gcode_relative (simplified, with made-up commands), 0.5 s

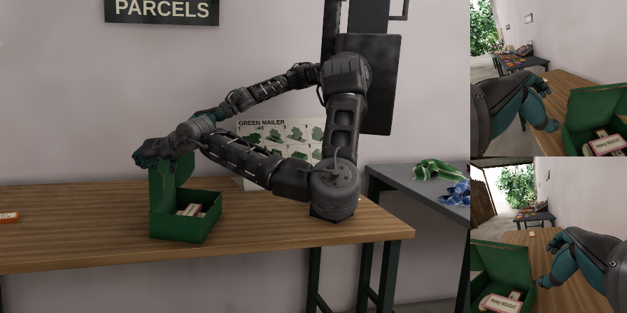R 547 -68 254, 15 60 -79, 98 3 20, 62, tips 15 8 124, 24 85 125, 6 86 126, -10 41 66. L 512 315 252, 26 -56 -79, -97 -15 -21, 63, tips 15 -8 124, 24 -86 125, 6 -85 125, -10 -40 66. Base. Camera -24 1416 597, 27 -93 -25, -96 -28 3

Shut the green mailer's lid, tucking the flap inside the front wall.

T1 G91 G1 X17.7 Y-6.4 Z-0.5 A1.2 B-12.2 C22.8 S62.1
T2 G91 G1 X15.3 Y11.4 Z-2.2 A0.8 B-11.9 C-22.9 S62.3
